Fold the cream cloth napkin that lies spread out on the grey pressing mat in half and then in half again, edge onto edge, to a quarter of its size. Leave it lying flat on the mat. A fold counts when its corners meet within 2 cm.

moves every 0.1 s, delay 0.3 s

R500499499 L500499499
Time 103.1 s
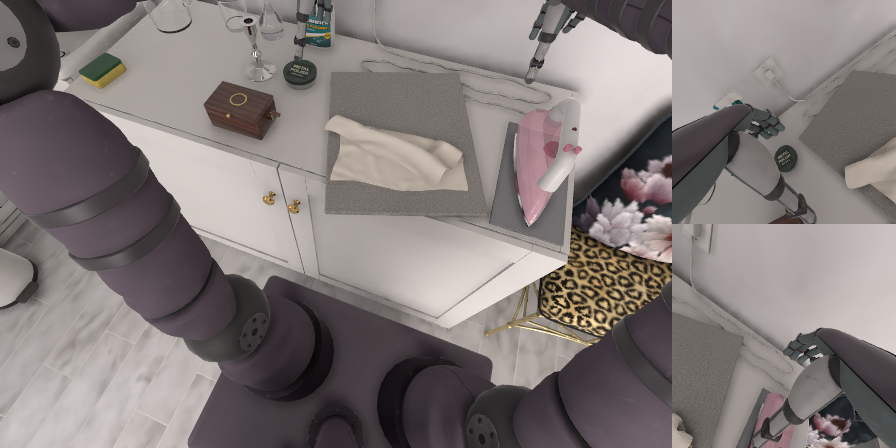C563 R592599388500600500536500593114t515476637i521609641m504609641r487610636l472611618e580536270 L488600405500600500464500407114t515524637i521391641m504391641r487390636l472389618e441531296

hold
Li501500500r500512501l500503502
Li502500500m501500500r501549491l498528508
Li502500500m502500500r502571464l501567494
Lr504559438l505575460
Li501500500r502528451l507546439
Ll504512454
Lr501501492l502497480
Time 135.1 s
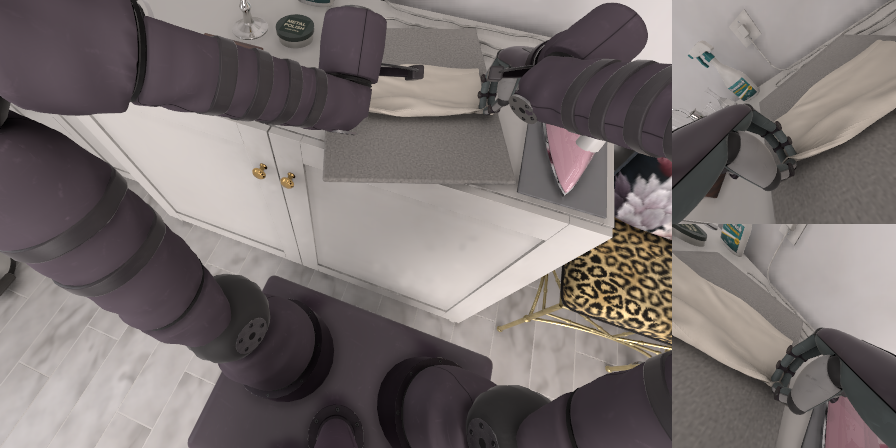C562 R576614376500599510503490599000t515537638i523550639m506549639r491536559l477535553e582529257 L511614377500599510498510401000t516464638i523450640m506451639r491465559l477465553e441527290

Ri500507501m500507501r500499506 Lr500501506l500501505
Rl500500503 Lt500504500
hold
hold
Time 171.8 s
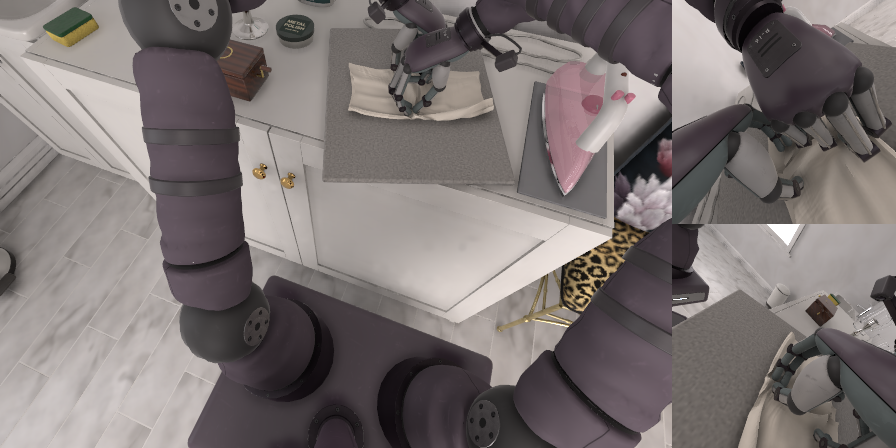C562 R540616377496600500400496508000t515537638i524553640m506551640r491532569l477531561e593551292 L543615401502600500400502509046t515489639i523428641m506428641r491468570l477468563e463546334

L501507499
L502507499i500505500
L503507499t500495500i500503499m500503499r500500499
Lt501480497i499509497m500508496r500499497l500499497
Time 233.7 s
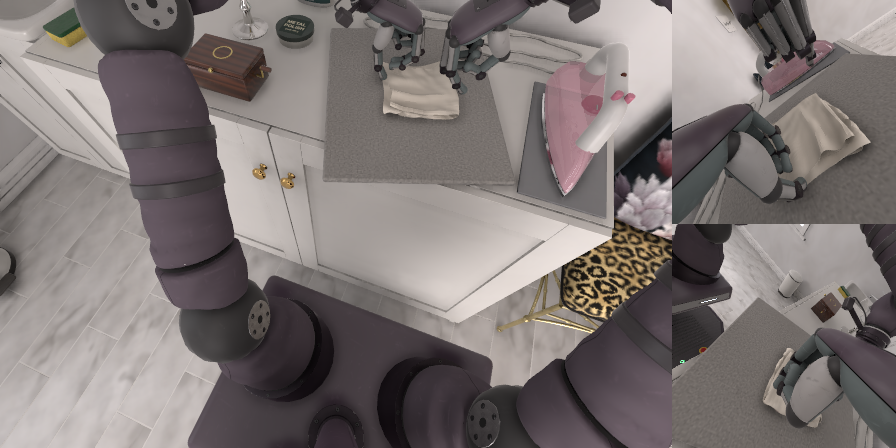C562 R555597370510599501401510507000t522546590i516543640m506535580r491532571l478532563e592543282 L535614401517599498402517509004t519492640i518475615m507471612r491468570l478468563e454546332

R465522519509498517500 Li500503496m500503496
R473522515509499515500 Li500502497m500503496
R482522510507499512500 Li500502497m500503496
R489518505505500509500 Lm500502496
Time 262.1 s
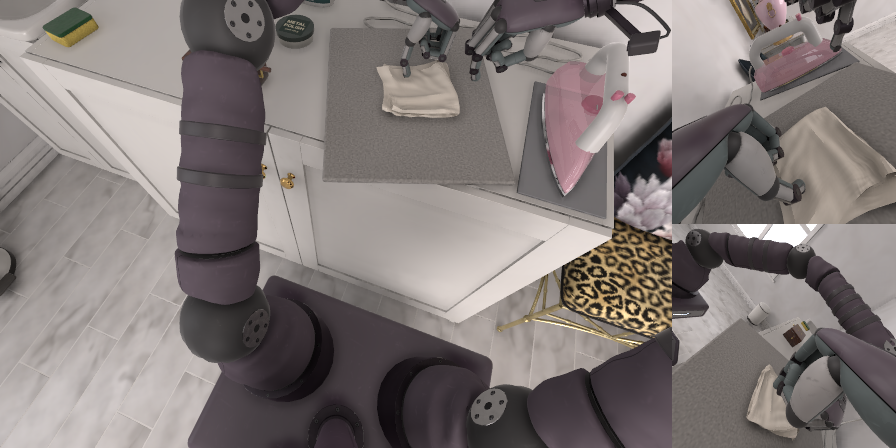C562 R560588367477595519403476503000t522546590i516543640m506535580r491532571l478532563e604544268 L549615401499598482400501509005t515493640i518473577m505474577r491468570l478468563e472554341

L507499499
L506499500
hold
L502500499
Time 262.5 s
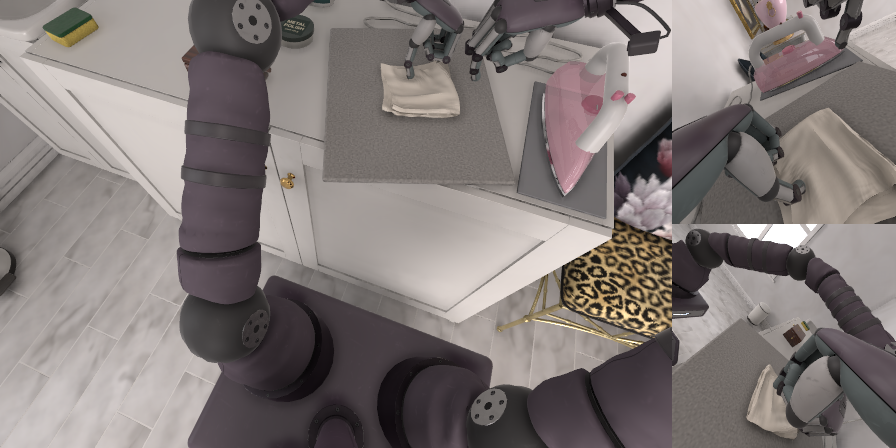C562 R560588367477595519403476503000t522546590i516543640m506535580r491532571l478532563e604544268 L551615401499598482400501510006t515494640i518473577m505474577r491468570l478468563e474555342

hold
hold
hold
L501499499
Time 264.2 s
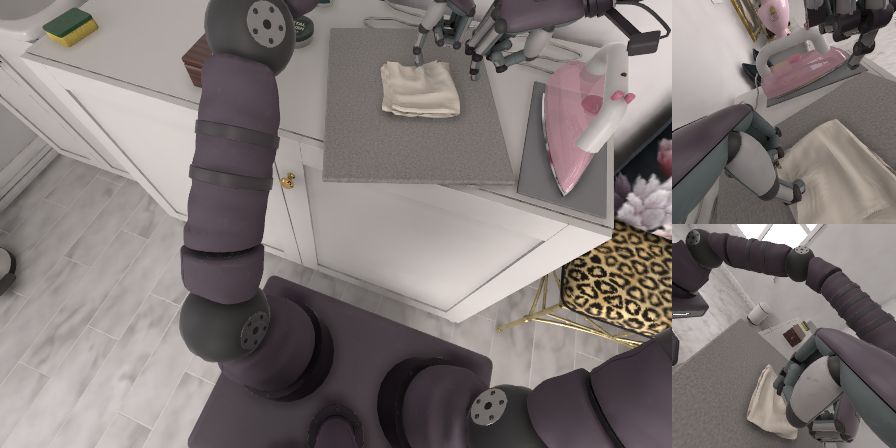C562 R560588367477595519403476503000t522546590i516543640m506535580r491532571l478532563e604544268 L552605403500598483400501509005t515493640i518473577m505474577r491468570l478468563e478556342

L472496521
L482498513
L491499506
hold
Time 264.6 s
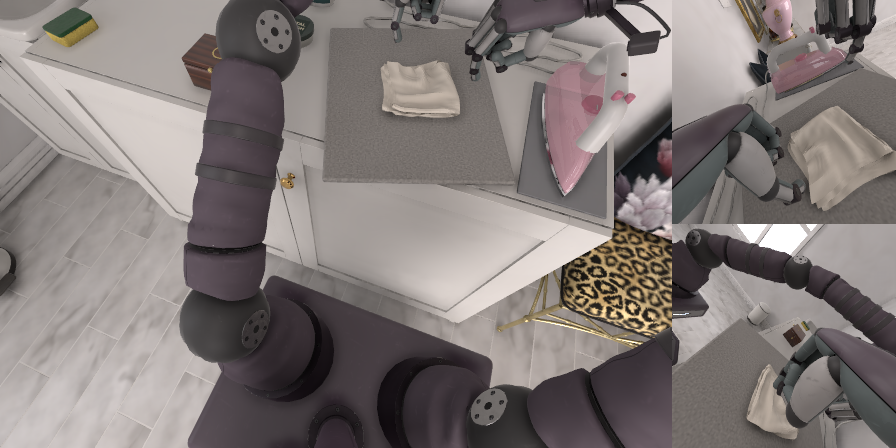C562 R560588367477595519403476503000t522546590i516543640m506535580r491532571l478532563e604544268 L539601414500598482400501509006t515494640i518473577m505474577r491468570l478468563e479563347

hold
hold
hold
hold
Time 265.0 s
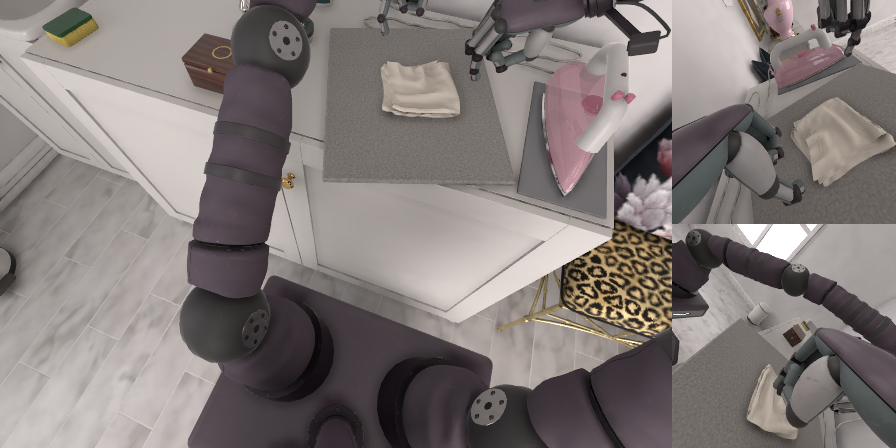C562 R560588367477595519403476503000t522546590i516543640m506535580r491532571l478532563e604544268 L536601416500598482400501509005t515493640i518473577m505474577r491468570l478468563e481566348

hold
L499500498
hold
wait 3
L503500486
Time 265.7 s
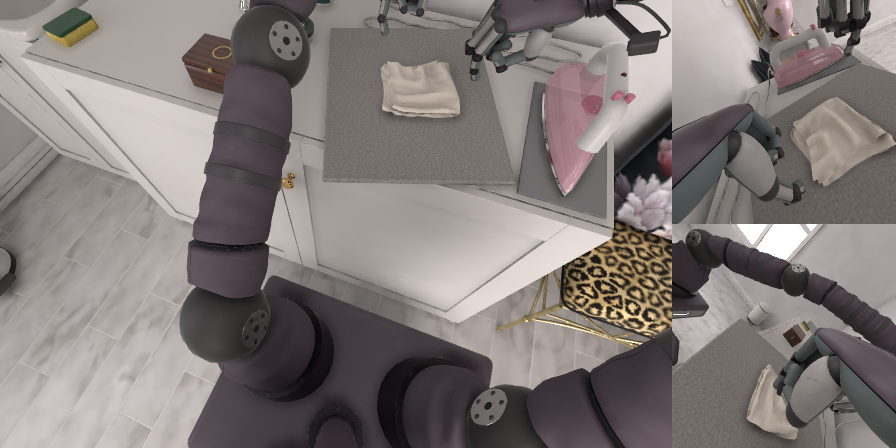C562 R560588367477595519403476503000t522546590i516543640m506535580r491532571l478532563e604544268 L536601416499598482400501510006t515494640i518473577m505474577r491468570l478468563e481565348

L507502472
L511504454
L514506444
L516508438
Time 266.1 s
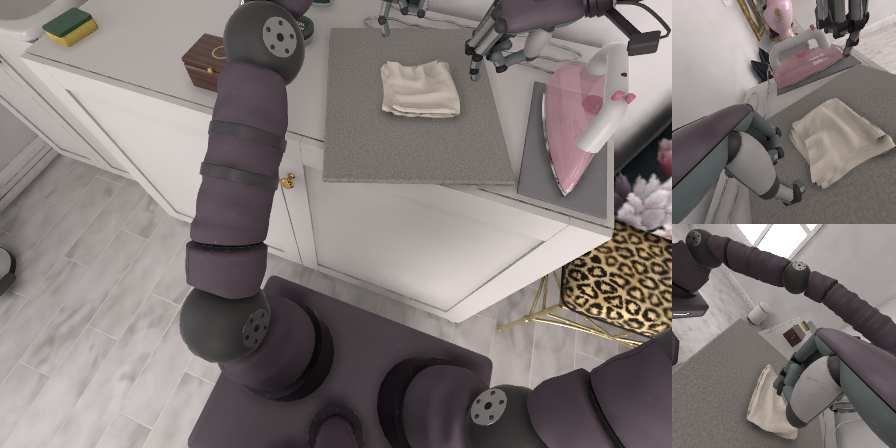C562 R560588367477595519403476503000t522546590i516543640m506535580r491532571l478532563e604544268 L537601412499598482400501510005t515493640i518473577m505474577r491468570l478468563e476560345

L515510439
L512513449
L509515463
L506516476
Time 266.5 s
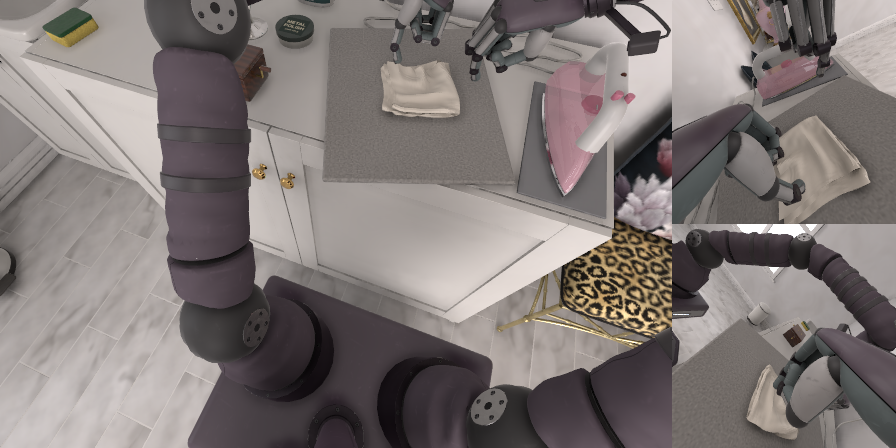C562 R560588367476595519403476503000t522546590i516543640m506535580r491532571l478532563e604544269 L543604392499598483400501509005t515493640i518473577m505474577r491468570l478468563e465545333

L504515484
L502514490
L501513495
L500511498
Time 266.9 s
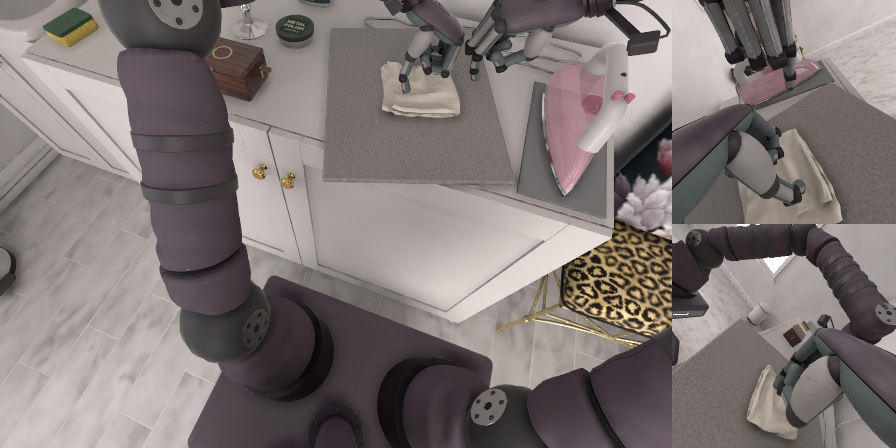C562 R560588367477595519403476503000t522546590i516543640m506535580r491532571l478532563e604544269 L546610381499598483400501509005t515493640i518473577m505474577r491468570l478468563e462541328

L499509499
L496505499
L494502498
L492499498
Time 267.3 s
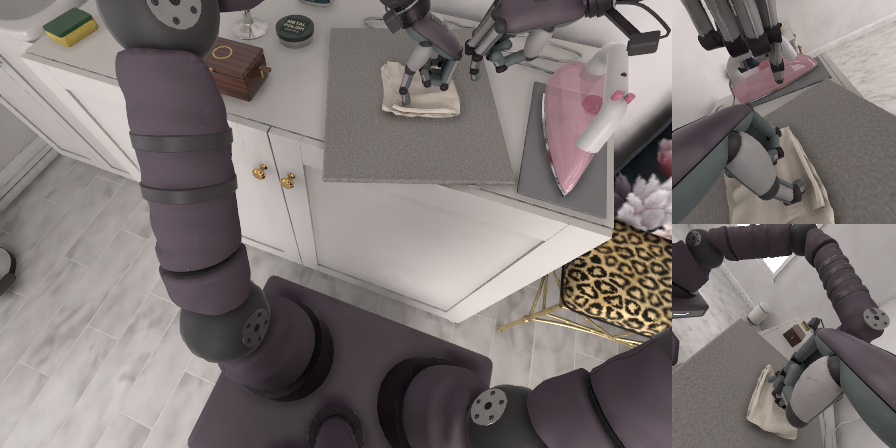C562 R560588367477595519403476503000t522546590i516543640m506535580r491532571l478532563e604544269 L546614380499598482400501509005t515493640i518473577m505474577r491468570l478468563e462542329

L491499498
L491499498
L493500498
L495499498
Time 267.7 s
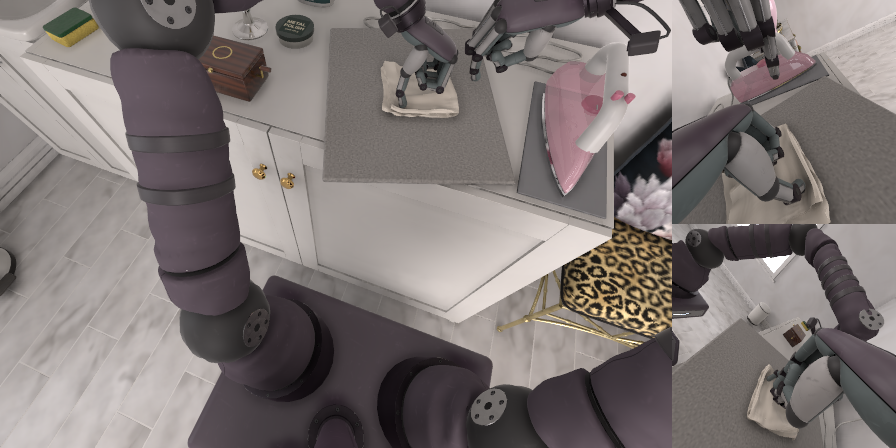C562 R560588367477595519403476503000t522546590i516543640m506535580r491532571l478532563e604544269 L543615380499598482400501509005t515493640i518473577m505474577r491468570l478468563e460541328

hold
L499499499
hold
hold
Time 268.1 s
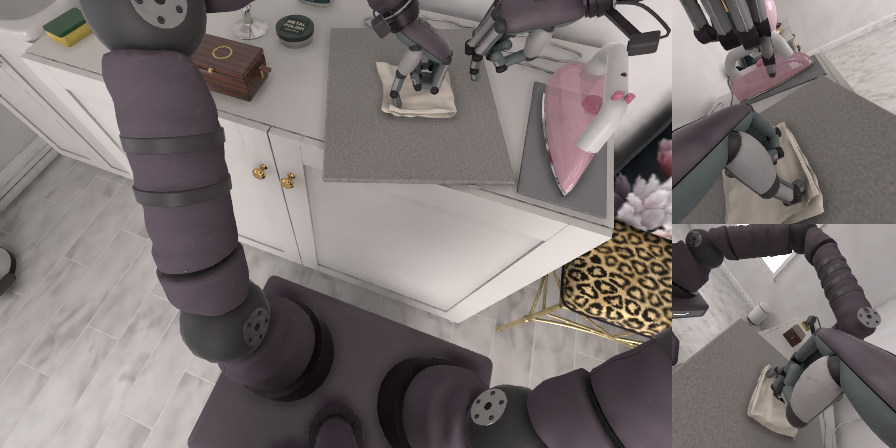C562 R560588367477595519403476503000t522546590i516543640m506535580r491532571l478532563e604544269 L542615379499598482400501509005t515493640i518473577m505474577r491468570l478468563e459540327

hold
L499499497
L498499496
L497499495
L496499494
L496500494
L497500494
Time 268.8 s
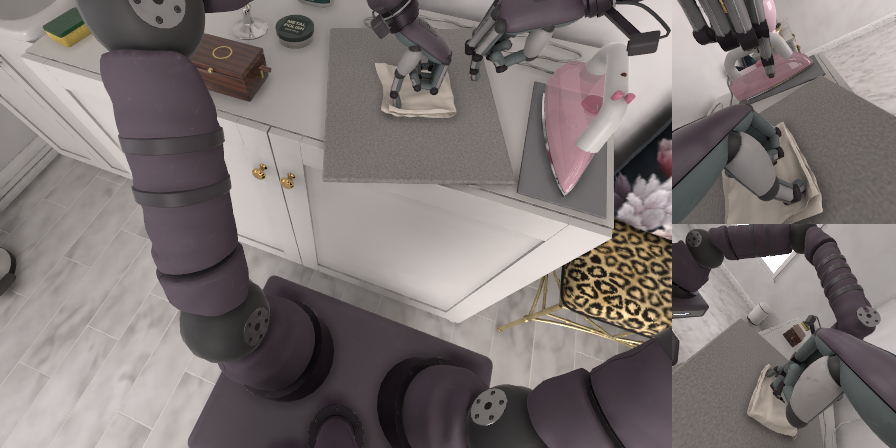C562 R560588367477595519403476503000t522546590i516543640m506535580r491532571l478532563e604544269 L541615379499598482400501509005t515493640i518473577m505474577r491468570l478468563e459540326

hold
hold
L499499499
hold
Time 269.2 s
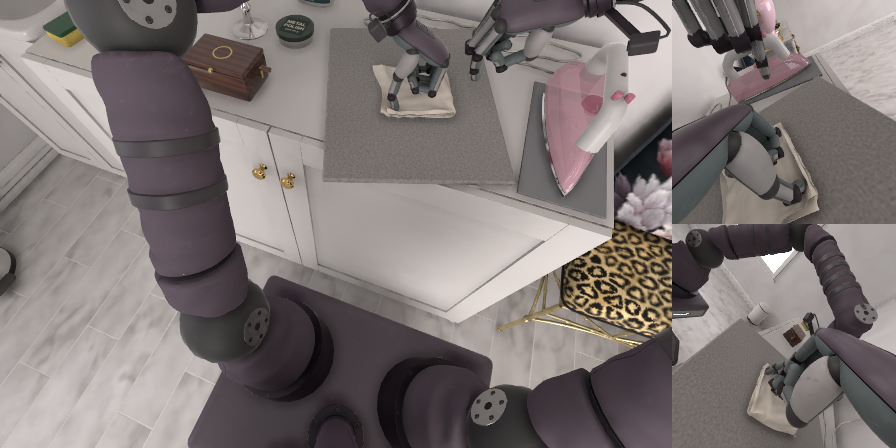C562 R560588367477595519403476503000t522546590i516543640m506535580r491532571l478532563e604544269 L540615377499598482400501510005t515493640i518473577m505474577r491468570l478468563e458539325

hold
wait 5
L499495500
L499490500
L500483502
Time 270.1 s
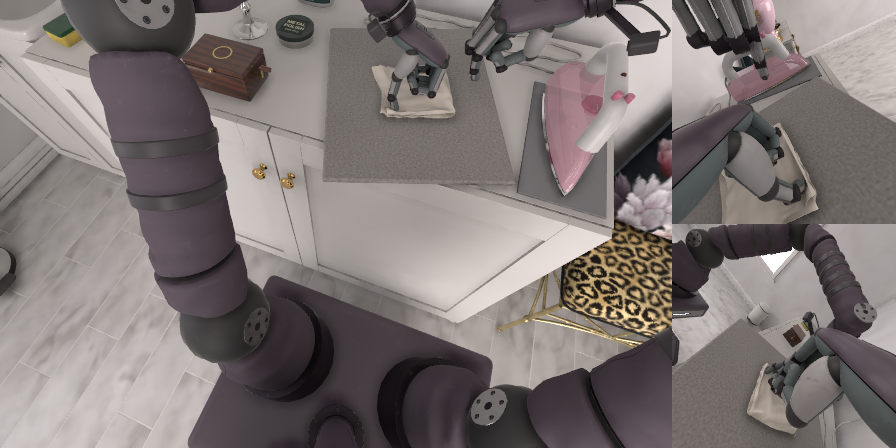C562 R560588367477595519403476503000t522546590i516543640m506535580r491532571l478532563e604544269 L540615377499598482400501509005t515493640i518473577m505474577r491468570l478468563e458539325

L501478505
L507481516
L513487527
L517498536
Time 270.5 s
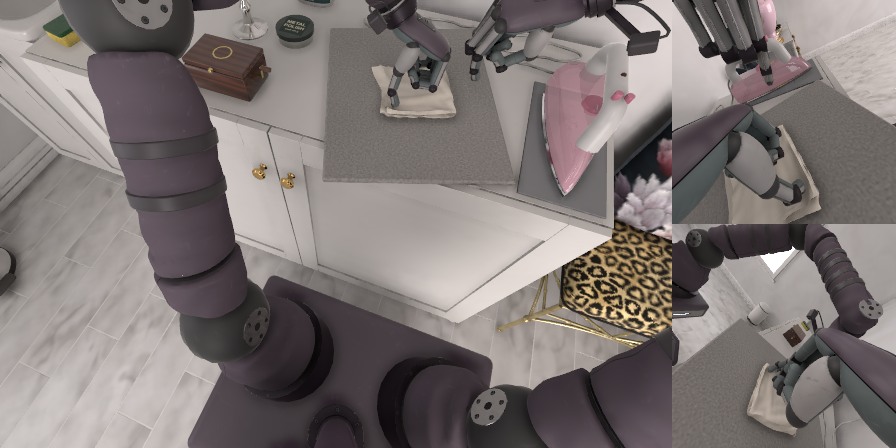C562 R560588367477595519403476503000t522546590i516543640m506535580r491532571l478532563e604544269 L540610378499598482400501510005t515493640i518473577m505474577r491468570l478468563e458539324

L516505540
L513510535
L510512526
L506513515
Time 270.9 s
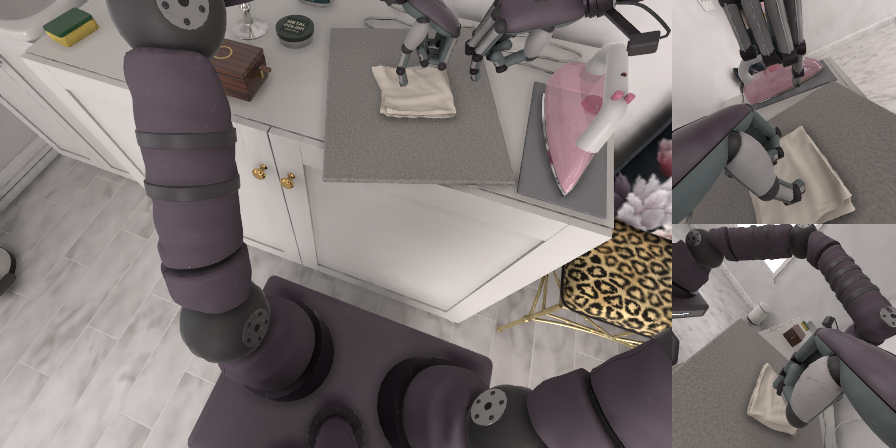C562 R560588367477595519403476503000t522546590i516543640m506535580r491532571l478532563e604544269 L545608390499598482400501510005t515493640i518473577m505474577r491468570l478468563e465545333

L503512506
L501510502
L501508499
L503505499
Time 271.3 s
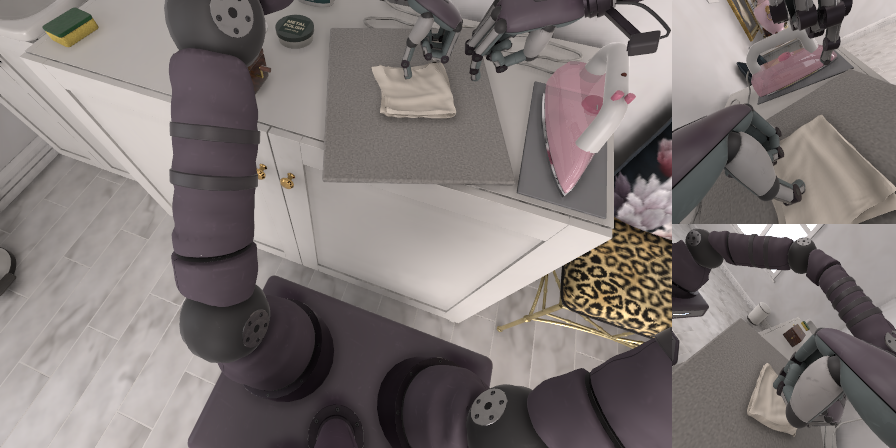C562 R560588367477595519403476503000t522546590i516543640m506535580r491532571l478532563e604544268 L548613397499598482400501510005t515494640i518473577m505474577r491468570l478468563e470551339

L506502498
L508500497
L508500497
L507500498
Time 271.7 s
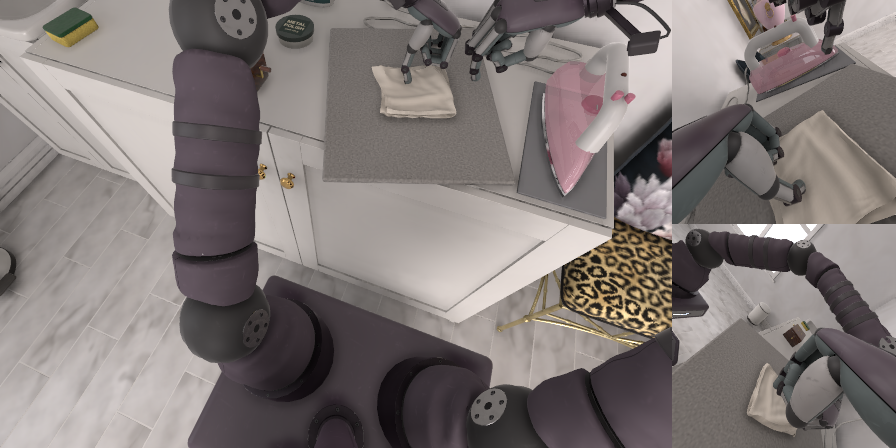C562 R560588367477595519403476503000t522546590i516543640m506535580r491532571l478532563e604544268 L549615397499598482400501509006t515494640i518473577m505474577r491468570l478468563e471552339

L506500498
L504500498
hold
hold
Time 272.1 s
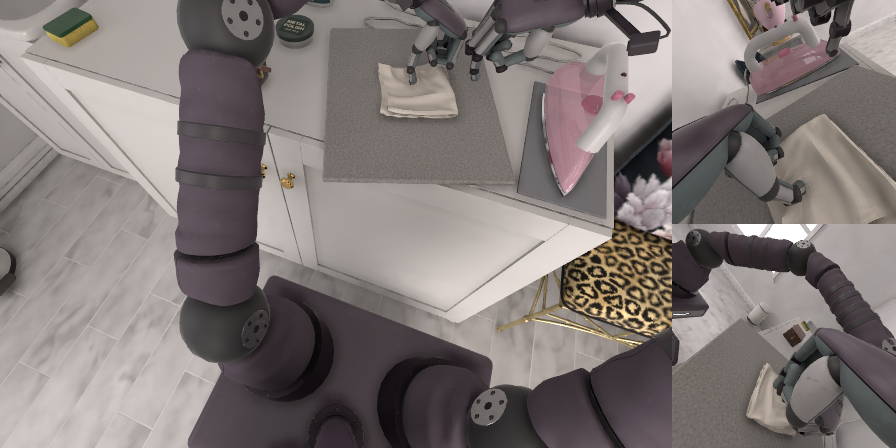C562 R560588367477595519403476503000t522546590i516543640m506535580r491532571l478532563e604544269 L552615397499598482400501509007t516495640i518473577m505474577r491468570l478468563e472552339

hold
L502500498
L503500498
L504500498
L503499498
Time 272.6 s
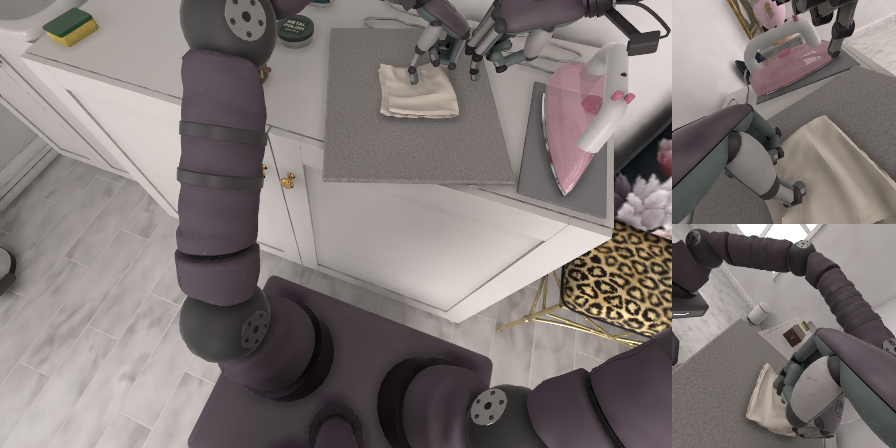C562 R560588367477595519403476503000t522546590i516543640m506535580r491532571l478532563e604544269 L553615396499598482400501509007t515495640i518473577m505474577r491468570l478468563e473552339

L502497499
L501493499
L499487499
L495481499
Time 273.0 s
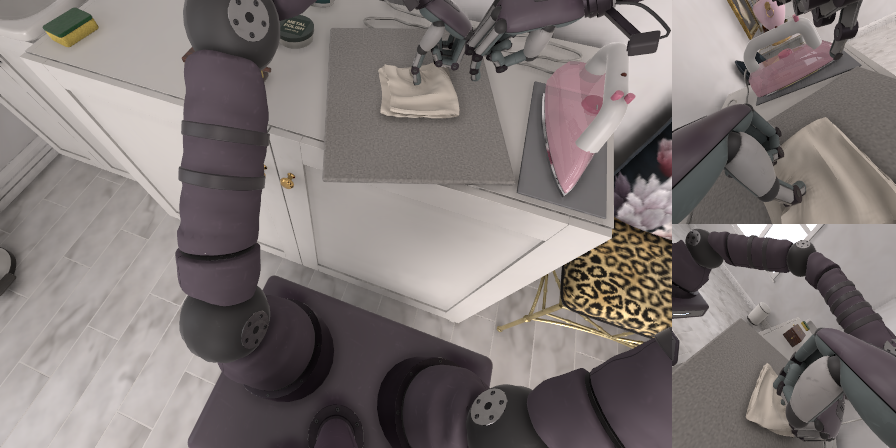C562 R560588367477595519403476503000t522546590i516543640m506535580r491532571l478532563e604544269 L554615396499598482400501509006t515494640i518473577m505474577r491468570l478468563e474552339

L483479502
L470481504
L461491507
L460501507
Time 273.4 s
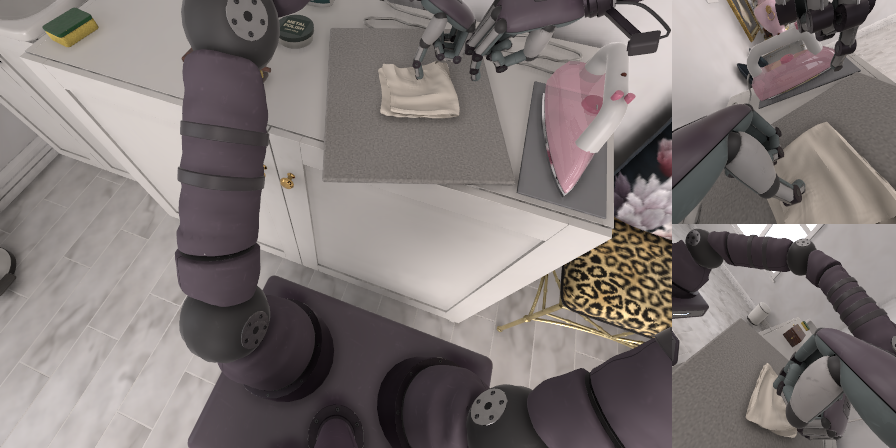C562 R560588367477595519403476503000t522546590i516543640m506535580r491532571l478532563e604544268 L551609396499598482400501510005t515493640i518473577m505474577r491468570l478468563e473551338

L465511505
L473513504
L485510501
hold
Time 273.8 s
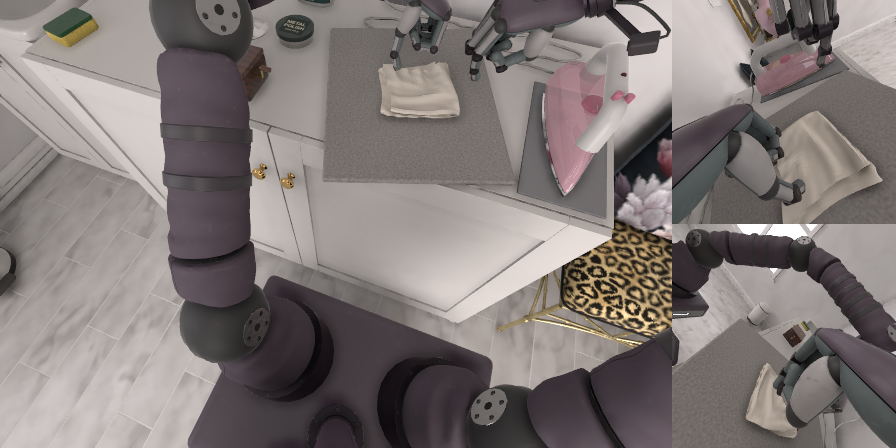C562 R560588367477595519403476503000t522546590i516543640m506535580r491532571l478532563e604544269 L539609399500598482400501509005t515493640i518473577m505474577r491468570l478468563e465549337

hold
L499499499
hold
L499500499
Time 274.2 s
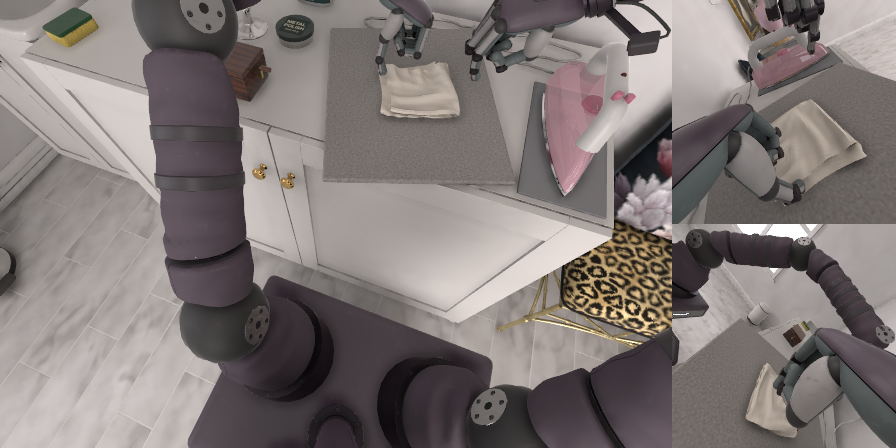C562 R560588367477595519403476503000t522546590i516543640m506535580r491532571l478532563e604544269 L535611399500598482400501509005t515493640i518473577m505474577r491468570l478468563e463549337

L498504497
L497508495
L498510495
L499509497
L500506499
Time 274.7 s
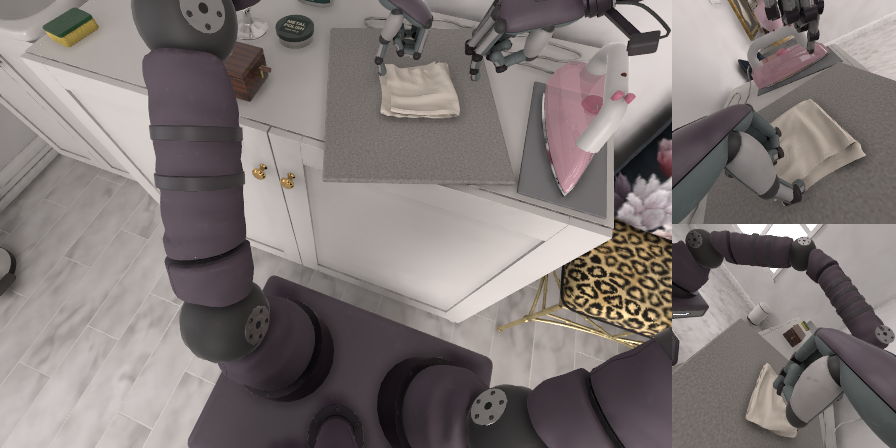C562 R560588367477595519403476503000t522546590i516543640m506535580r491532571l478532563e604544269 L535612399499598482400501509005t515493640i518473577m505474577r491468570l478468563e462549337

L501503499
L503501501
L505501503
L507500504
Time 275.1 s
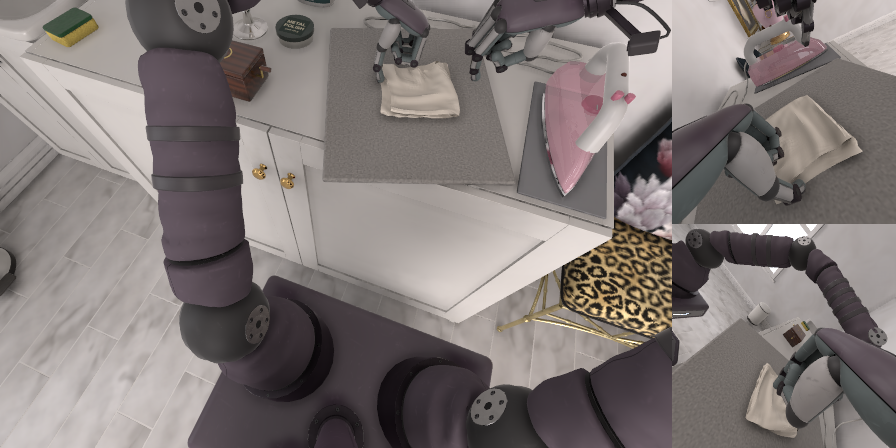C562 R560588367477595519403476503000t522546590i516543640m506535580r491532571l478532563e604544269 L534615398500598482400501509005t516493640i518473577m505474577r491468570l478468563e462549337

L507500504
hold
hold
hold
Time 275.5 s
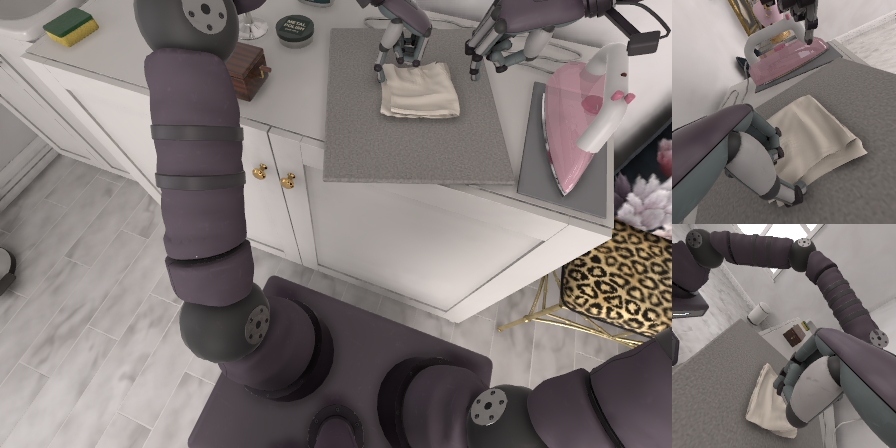C562 R560588367477595519403476503000t522546590i516543640m506535580r491532571l478532563e604544269 L537615400499598482400501509007t517495640i518473577m505474577r491468570l478468563e464550338

L501500501
L502500501
L502500501
L502500500
L501498500
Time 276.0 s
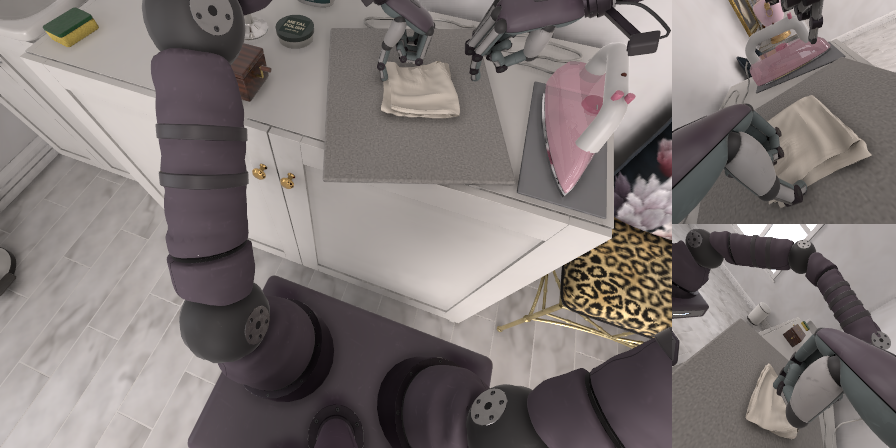C562 R560588367477595519403476503000t522546590i516543640m506535580r491532571l478532563e604544269 L537615400499598482400501509007t517495640i518473577m505474577r491468570l478468563e465551339

L500496499
L499493498
L499490498
L499486499
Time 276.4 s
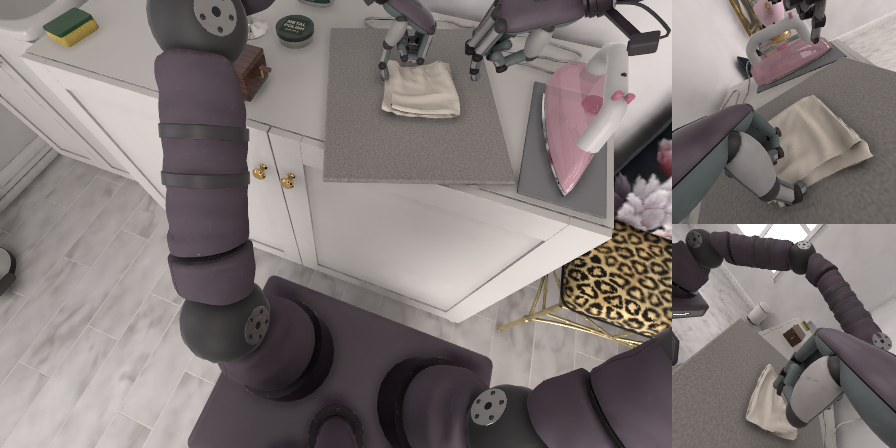C562 R560588367477595519403476503000t522546590i516543640m506535580r491532571l478532563e604544269 L538615401499598482400501509006t516494640i518473577m505474577r491468570l478468563e465551339

L499482500
L499477505
L498475511
L497477520
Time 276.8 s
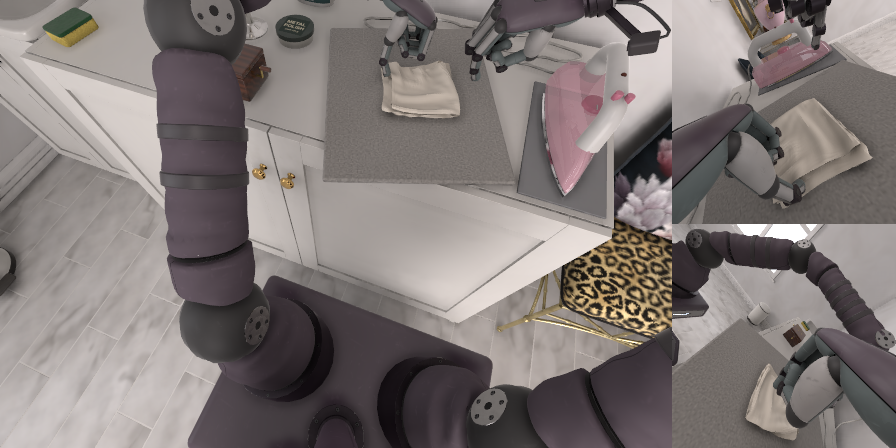C562 R560588367477595519403476503000t522546590i516543640m506535580r491532571l478532563e604544269 L537612400499598482400501509005t515493640i518473577m505474577r491468570l478468563e465550338

L497481527
L497488532
L498493531
L498498521
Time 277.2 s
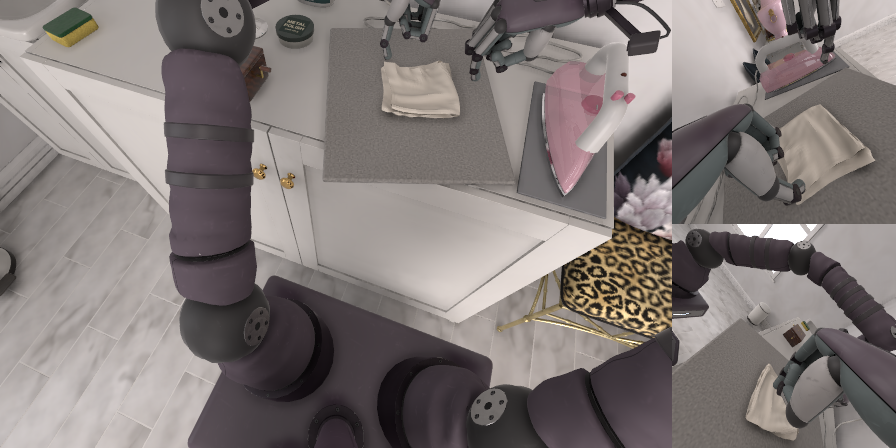C562 R560588367477595519403476503000t522546590i516543640m506535580r491532571l478532563e604544269 L537603406500598482400501509005t515493640i518473577m505474577r491468570l478468563e470555342

hold
hold
hold
L499499499
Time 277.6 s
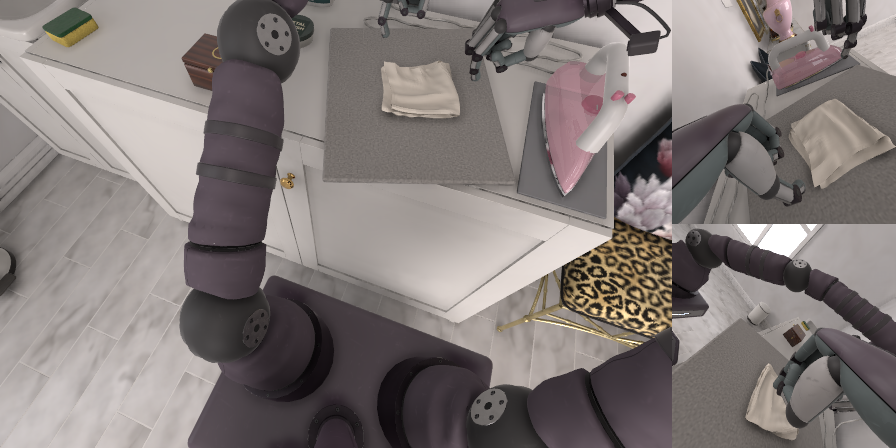C562 R560588367477595519403476503000t522546590i516543640m506535580r491532571l478532563e604544268 L536601416500598482400501509005t515493640i518473577m505474577r491468570l478468563e480565347

hold
L499499500501500499500
L495499504504500497500
L489498510507500494500
L483497517510501491500
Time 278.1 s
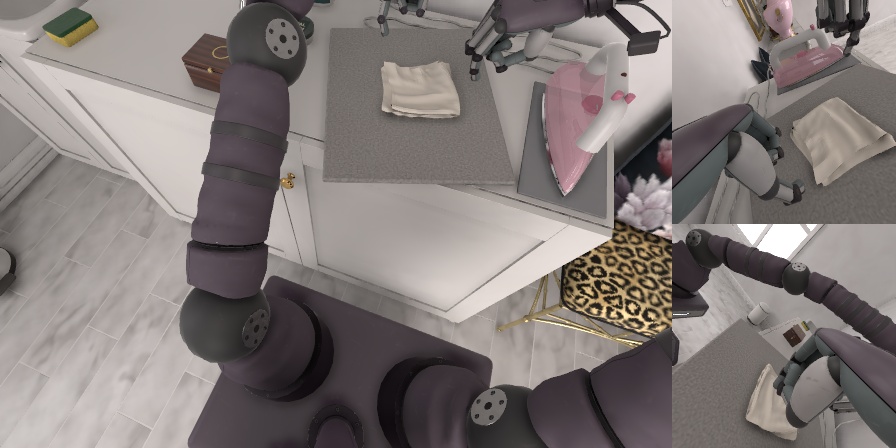C562 R560588367477595519403476503000t522546590i516543640m506535580r491532571l478532563e604544268 L536601416499598482400501510005t515493640i518473577m505474577r491468570l478468563e480565347

L479497522513501488500
L477498525515501487500
L476499526516501486500
L477500526516502486500
